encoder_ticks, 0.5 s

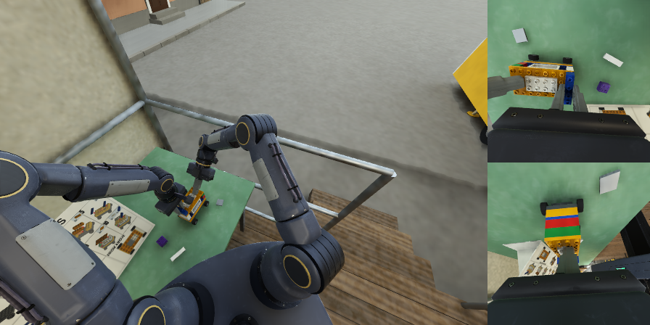R joints -12 69 -1 68 21 71 50, 468 49 123, -50 50 -71, -71 -71 0, 0. L joints -2 41 12 114 -46 40 -83, 405 124 127, -1 0 -100, -71 71 1, 15. Torso joints 538. Base. Camera 45 -25 805, 58 -21 -79, -34 -94 0
1906,2835,2034,2825,2289,2861,2619,0,2025,2513,2190,3351,1522,2503,1101,15,538,0,0,2048

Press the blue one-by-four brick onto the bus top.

1907,2840,2034,2820,2289,2861,2620,0,2025,2524,2182,3352,1511,2489,1108,0,537,0,0,2048
